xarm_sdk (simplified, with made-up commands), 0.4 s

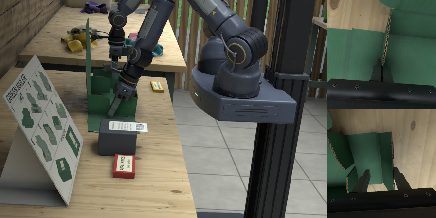R 455 -271 71, 0 0 -100, -4 -100 0, 52. L 475 62 18, 39 -1 -92, 0 -100 0, 3. Base. Camera 566 1884 637, -14 -94 -31, -99 12 9
right.set_servo_cartesian([455.0, -271.0, 71.2, 180.0, 0.0, -2.4])
right.set_gripper_position(405)
left.set_servo_cartesian([475.2, 61.6, 17.8, 179.7, -22.9, 0.0])
left.set_gripper_position(20)
base.move(0.0, 0.0, 0.0)

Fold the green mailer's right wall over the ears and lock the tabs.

right.set_servo_cartesian([454.8, -270.3, 70.3, 180.0, 0.0, -2.4])
right.set_gripper_position(346)
left.set_servo_cartesian([474.2, 62.2, 9.1, 179.8, -23.1, 0.1])
left.set_gripper_position(2)
base.move(0.0, -0.1, 0.0)
